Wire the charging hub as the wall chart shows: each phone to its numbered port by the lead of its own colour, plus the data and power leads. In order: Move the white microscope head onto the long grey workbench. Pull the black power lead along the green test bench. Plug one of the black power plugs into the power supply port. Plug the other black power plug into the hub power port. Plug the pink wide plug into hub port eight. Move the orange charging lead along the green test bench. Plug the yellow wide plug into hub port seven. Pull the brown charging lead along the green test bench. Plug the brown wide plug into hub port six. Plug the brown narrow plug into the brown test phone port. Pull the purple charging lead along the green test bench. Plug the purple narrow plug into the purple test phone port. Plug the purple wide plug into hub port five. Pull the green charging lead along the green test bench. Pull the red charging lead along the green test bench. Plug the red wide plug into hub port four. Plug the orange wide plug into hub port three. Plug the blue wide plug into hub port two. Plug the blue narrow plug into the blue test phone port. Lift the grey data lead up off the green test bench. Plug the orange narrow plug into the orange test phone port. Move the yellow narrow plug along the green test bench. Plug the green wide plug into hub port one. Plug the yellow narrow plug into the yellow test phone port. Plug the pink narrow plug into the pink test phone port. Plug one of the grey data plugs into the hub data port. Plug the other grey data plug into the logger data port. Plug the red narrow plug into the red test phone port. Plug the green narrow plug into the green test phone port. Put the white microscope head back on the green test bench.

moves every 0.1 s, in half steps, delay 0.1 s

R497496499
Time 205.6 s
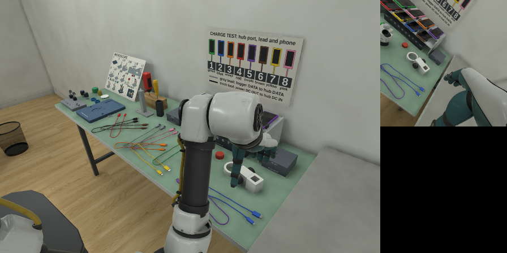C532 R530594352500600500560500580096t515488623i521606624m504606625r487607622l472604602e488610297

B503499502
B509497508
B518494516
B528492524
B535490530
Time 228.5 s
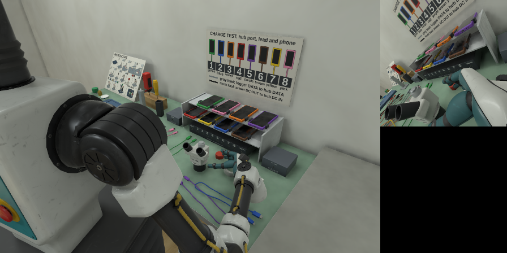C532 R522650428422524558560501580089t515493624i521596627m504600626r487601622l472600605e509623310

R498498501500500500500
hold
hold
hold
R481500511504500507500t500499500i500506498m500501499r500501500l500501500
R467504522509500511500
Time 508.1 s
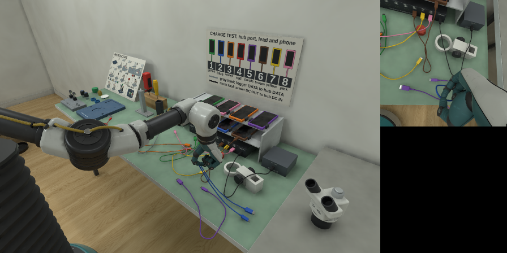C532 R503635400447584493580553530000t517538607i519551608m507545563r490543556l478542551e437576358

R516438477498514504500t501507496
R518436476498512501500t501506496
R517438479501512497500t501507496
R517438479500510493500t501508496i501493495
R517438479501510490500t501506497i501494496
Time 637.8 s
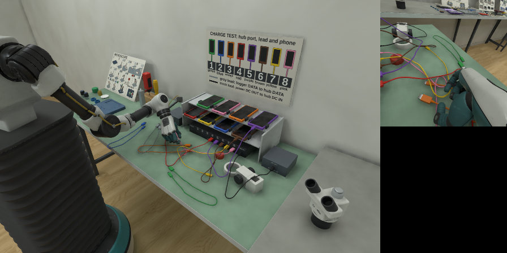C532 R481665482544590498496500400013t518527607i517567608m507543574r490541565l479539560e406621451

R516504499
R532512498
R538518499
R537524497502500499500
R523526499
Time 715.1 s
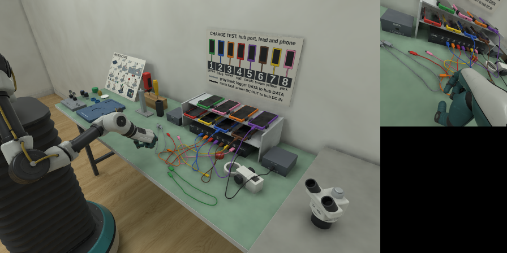C532 R445656462493598519593500536008t517530606i518564607m506543573r490540565l479539559e371614382

R574490513500462500500
R574496513500462500500
R572500514500464500500
R574510513502464499500
R568524512502464499500
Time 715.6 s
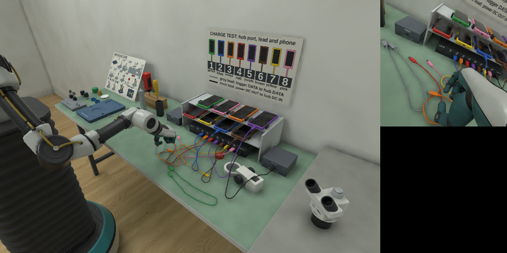C532 R465656465486598516576501566009t517529607i518564608m506543574r490540566l479539560e388608391

R553540511499470498500
R532546508499482498500
R512530504501492497500
hold
R496496498499500498500
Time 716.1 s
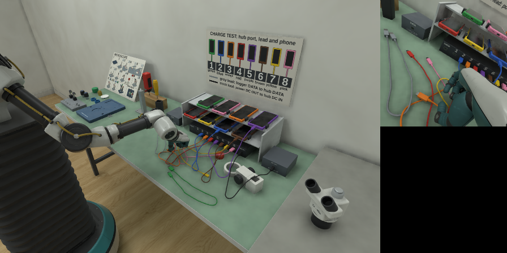C532 R476665467483598513562500579009t517529607i518564608m506543574r490540566l479539560e397607410

hold
hold
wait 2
R497494499
R496494498
hold
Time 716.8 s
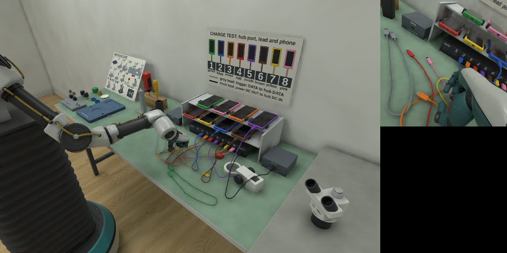C532 R476665467483598513562500579009t517529607i518564608m506543574r490540566l479539560e397607410

hold
hold
R484502508494506492500
R472508516488512486500
R464514522484514484500t500501500
R466514520486512483500
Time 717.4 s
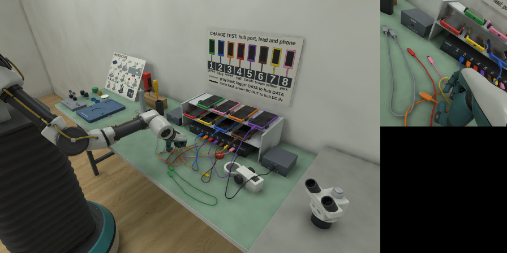C532 R473666468489599509565500576009t517529607i518564608m506543574r490540566l479539560e393611408

R476520514491508489500
R490524507495504496500
R497520502499502498500
R498514501
R497506499
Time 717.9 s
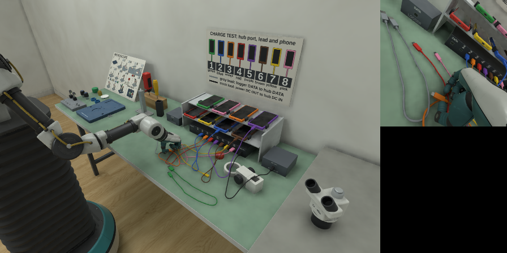C532 R469672471497600503570500571009t517530607i518564608m506543574r490540566l479539560e385617412

hold
R497496499
Rt500504500i500495500
hold
Rt500504500i500495500
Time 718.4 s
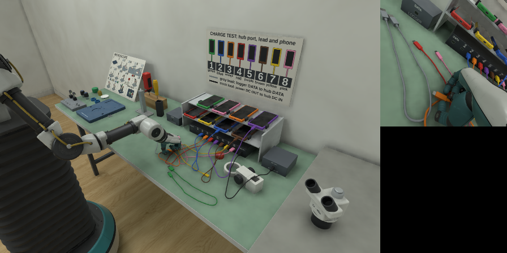C532 R469674471497600503570500571006t517532607i518562608m506543574r490540566l479539560e385617412

Ri501495500
Ri501495500
Rt501501498i501496498
Rt501510495i502490494m500500498r500501498l500500498
Rt502517490i503484489m500500497r500500497l501500497
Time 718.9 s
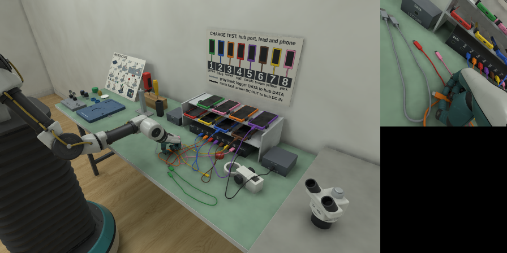C532 R469674471497600503570500571001t518534606i519557608m506543574r490540566l479539560e385617412

Rt502518490i503483489m500500497r500500497
R497488499t502518489m500500497r500500497l501501497
R497476499i503483489m500500497r500500497
R500462500m500500497r500500497l500500498
R502452499m500500497r500500497l500500498
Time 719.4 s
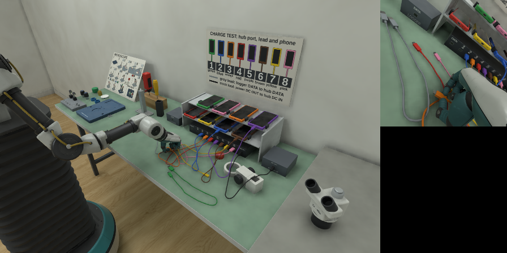C532 R469671471498600503570500571000t518536605i519557608m506544569r490540561l479540555e385617411

R501448497
R499454496m500500497r500501497l500501498
R499472498
hold
Rm500501498r499501499l500501499
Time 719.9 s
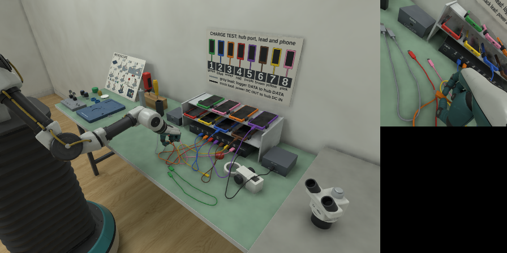C532 R470661470498600503570500571000t518536605i519557608m506544565r490541557l479541552e388614407

hold
hold
Rr500501499
hold
Rt501515492i504482487r500501499l500500499
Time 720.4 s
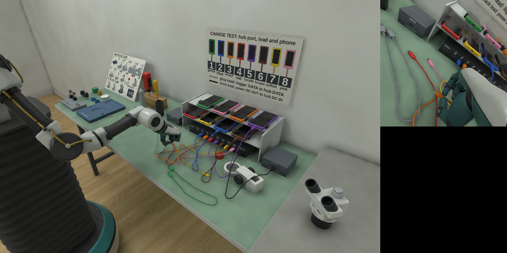C532 R470661470497600503570500571000t519537604i519557609m506545563r490542556l478542551e388614407

hold
hold
hold
R471496500506510498500
R442496500512520497500
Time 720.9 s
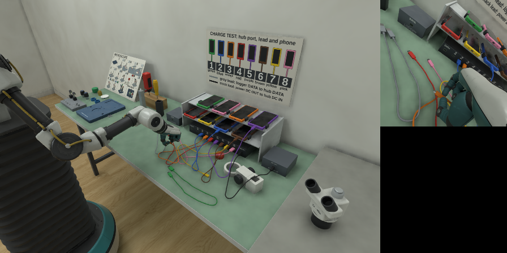C532 R469661470498600503571499571000t519538605i518556609m506545563r490543556l478542551e388614407

R424498498516526494500
R420498498517530493500
R420500498517530493500
R419500501517528493500i504482485
R419502501517528493500
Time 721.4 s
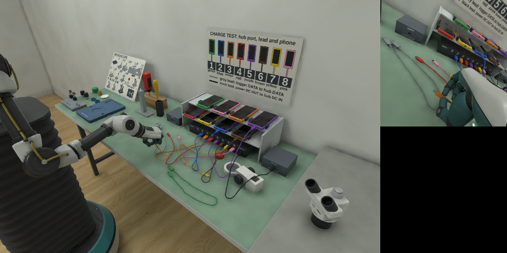C532 R450661470506598518586486549000t519538605i518557609m506545563r490543556l478542551e370620395

R421504500514528493500
R435514500512522492500
R453526502508516494500
R475540502
R491544501502502499500
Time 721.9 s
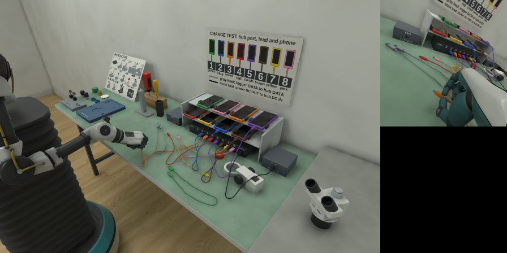C532 R433665471516595527593476529000t519538605i519557609m506545563r490543556l478542551e346627395

R500536500
R500522500t501514493
R498508501
Rt501511495i503485489
Rt500504499i501494497
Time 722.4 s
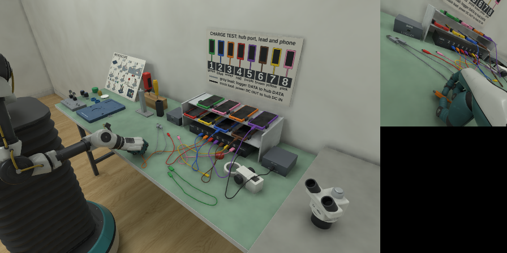C532 R433672470517595527593476528000t519538605i519557609m506545563r490543556l478542551e343627397

Rt500499500i500501500
Rt500497500i500503500
Rt500494500i500506500
Rt499491501i499509499m500499505r500499504l501499504
Ri499506499m500500506r500499503l500499503
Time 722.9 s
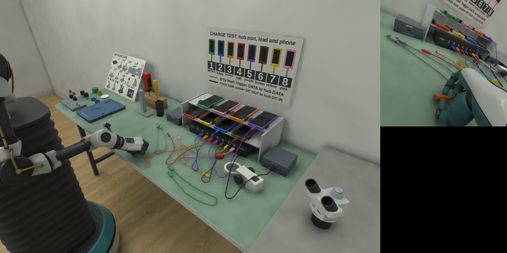C532 R433673470517595527593476528005t518533605i519561609m506544563r490543556l478541551e343627397

Rt499498501i499502499m500500506r500498506l501498505
Rm500500506r500499504l500499503
Rm500499505l500500503
R499494503r500500502l500500503
R500480500498500501500r500500502l501500502
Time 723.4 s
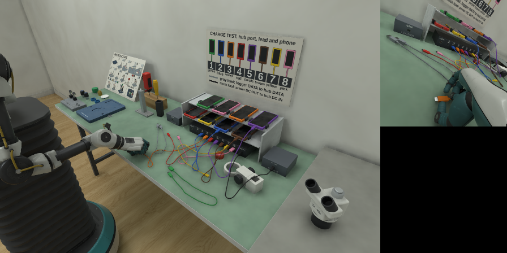C532 R433672470517595527593476528010t517529606i518565608m506543573r490541562l478540557e343627397

R502466496498500504500r500500502
R506466484496500515500r500500502l501500501
R509474474492500524500
R509480470490500528500
R509484470492500527500
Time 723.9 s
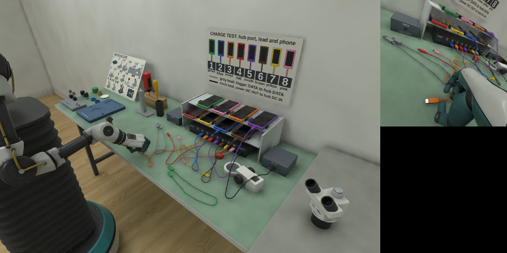C532 R434666466504597523595489529010t517529606i518565608m506543574r490541565l479539559e350625391

R505490482495500518500
hold
hold
hold
hold
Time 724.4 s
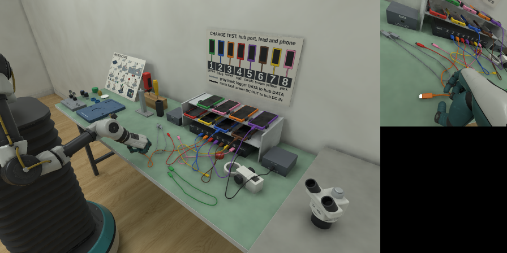C532 R435665462494598520596500529010t517529606i518565608m506543574r490541565l479539559e359621386

hold
R501498502
R502500503
hold
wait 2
R497500507500486500500
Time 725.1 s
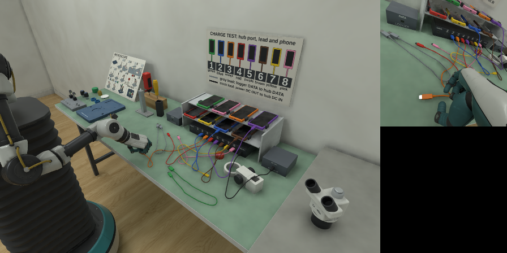C532 R435665463494598520596500529010t517529606i518565608m506543574r490541565l479539559e359621387

R499504513500474500500
R500506514500468500500
R498506516500466500500
R498506516500468500500
R498506516500468500500
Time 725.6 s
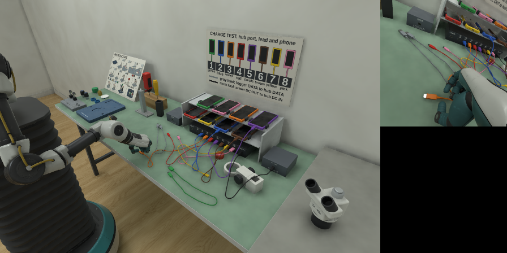C532 R435667465490598518587500550010t517529606i518565608m506543574r490541565l479539559e363619385

R498508516500468500500
R498512516500470500500
R498520511500476500500
R500526507500484500500
R498524504
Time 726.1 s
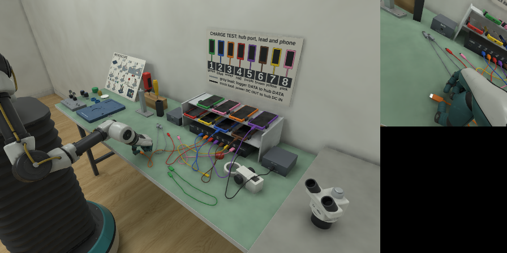C532 R435671469485598514570500571010t517529606i518565608m506543574r490541565l479539559e368618388

R497514502
R498506501
hold
hold
Rt500505500i500495500
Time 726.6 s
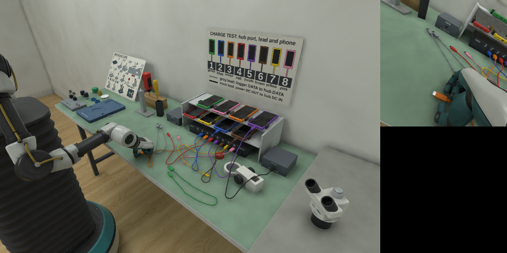C532 R434675469485598514568500574009t517529606i518565608m506543574r490541565l479539559e368620390

hold
Ri501495500
Ri501495500
Ri501495500
Rt500497500i500499500
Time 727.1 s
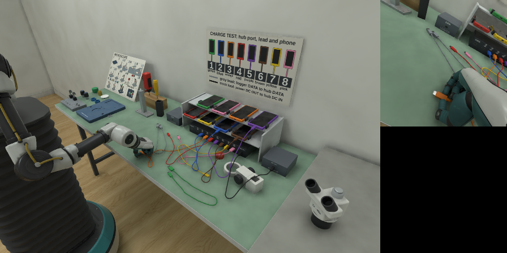C532 R435675469485598514568500574002t518534606i519558608m506543574r490541565l479539559e368620390

Rt501504497i501495496m500500499r500500499l500500499
Rt502512494i502489493m500500497r500500497l500500497
R497498499t502517491i503486491
R497490499m500500497r500500497l501500497
R500480500t501516492i503485492m500500497r500500497
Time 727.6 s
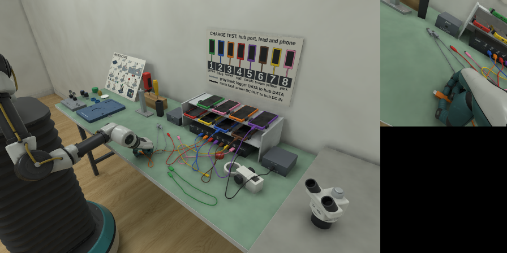C532 R434675469485598514568500573000t519535605i519557607m506543571r490540563l479539557e367620390

R501464502t500511495i502489495m500500497l501501498
R502452499t500507497i502493497m500500497r500500497l500500498
R502448499m500500497l500500498
R502456499i501492496m500500497r500501497l500500498
R500472500m500500497l500501498
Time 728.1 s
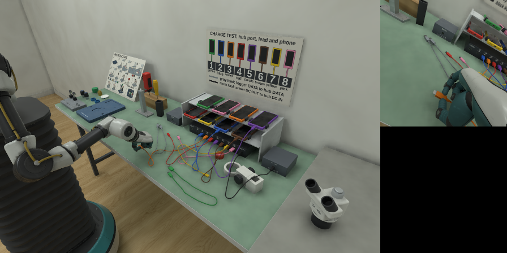C532 R435664469485598514568500573000t518535606i520557608m507543566r490540559l479540553e371615385

hold
Rm500501499r500501499l500501499
hold
R501494502
R507478500500508500500m500501499r499501499l500501499
R518460498500518500500
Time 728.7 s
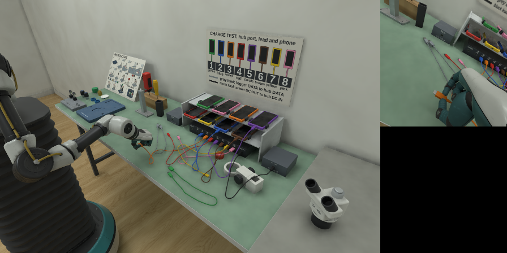C532 R435662468485598514568500573001t518535606i518557608m507544563r490542556l478541551e373614383

R527454494500528500500
R533454495500534500500
R536458496499536498500
R536460496499536498500t500508496i502491495
R536462496500536500500
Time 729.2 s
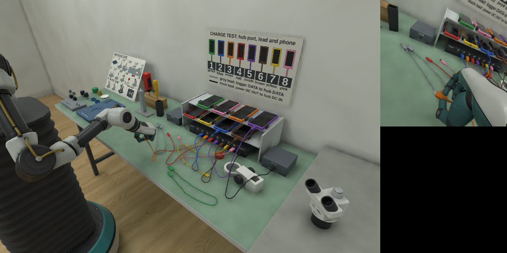C532 R443652467489598517584500554001t518535606i518557608m507545563r490543556l478542551e377611382

R536464496500536500500t500507497i502492496
R537464494499538498500
R537462494499538498500t501508496i501491495
R537460494499536498500
R536460496499536498500t501507496i501492495
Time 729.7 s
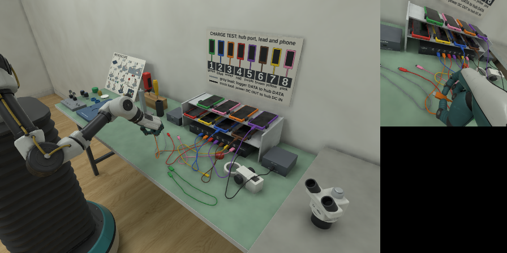C532 R454642465496598520598500522001t517535606i519557608m507545563r490543556l478542551e381612389

R532464498499530498500
R526470499499524498500t501509495i502490494
R512482499t501508496i502491495r500501500
Rt500507497i501492496
hold
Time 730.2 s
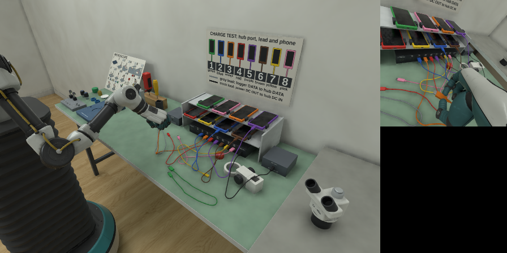C532 R462635464501598521600499498001t518535606i519557608m507545563r490543556l478542551e384614398

R498496501500500500500
hold
hold
hold
B500496504
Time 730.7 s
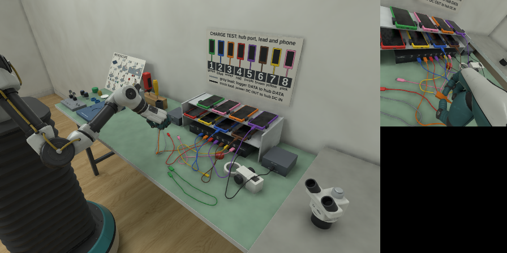C532 R462635464501598520600499498001t517535606i518557608m507545563r490543556l478542550e384614398

B500488510
B500479517
B500471523
B501465528
B501459533
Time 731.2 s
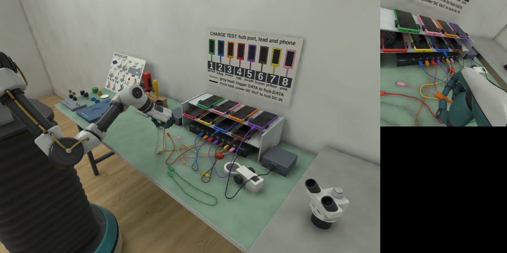C532 R468635467500598520600499503001t517535606i518557608m507545562r490543556l478542550e393614396

B501456536
B501454538
B501453538
B501454538
B501456537
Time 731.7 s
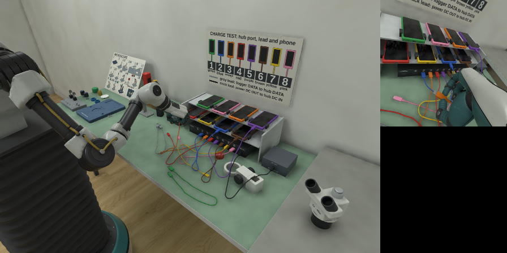C532 R484634475497598520598499517001t517535606i518557608m507545562r490543556l478542550e418614395

B501461532
B501466527
B501473522
B500481516
B500490509
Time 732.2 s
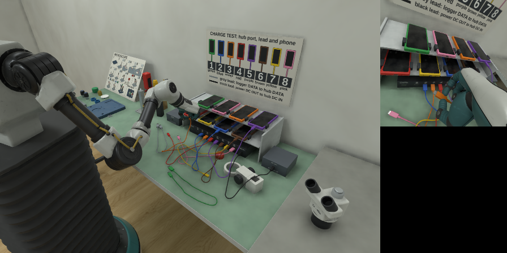C532 R495635482495598520596499528001t517535606i518557608m507545563r490543556l478542550e439615396

hold
hold
hold
hold
hold
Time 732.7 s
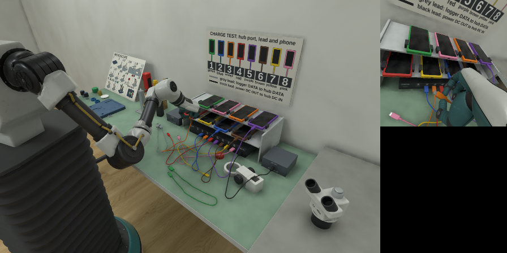C532 R494634484495598520596499529001t517535606i518557608m507545562r490543556l478542550e442615397

hold
hold
hold
R513496498500510500500
R532496498500522500500
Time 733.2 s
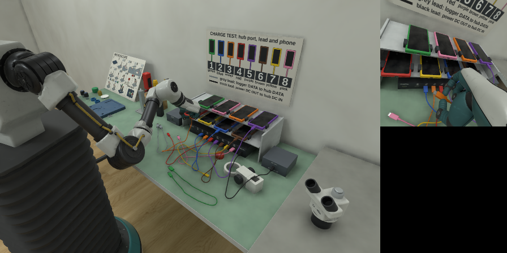C532 R495635483495598520596499528001t517535606i518557608m507545562r490543556l478542550e442614396

R545496496499530498500
R552496494499534498500
R554494491499536498500
R555492490499538498500t501509496i502490494
R554492488499538498500t501508496i502491494
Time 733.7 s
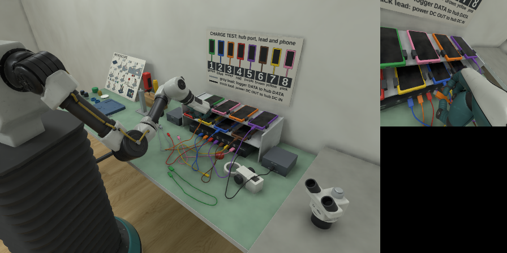C532 R509634481502598520600499498001t517535606i518557608m507545562r490543556l478542550e443614405

R552494487499538498500t501509496
R551494483499538498500t501511495i502489493
R551492483499538498500t501509496i502491494
R551494483501538497500t501508497i502492495
R552496485501538497500t501510496i502490494
